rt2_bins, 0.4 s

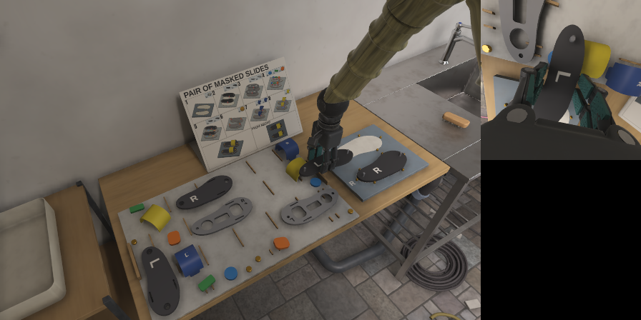R 497 -622 87, 2 3 -100, 78 -63 0, 58. Base. Camera 392 133 853, 33 -62 -71, -91 -41 -7

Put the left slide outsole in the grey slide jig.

0 87 45 129 126 130 128 130 128 128 128
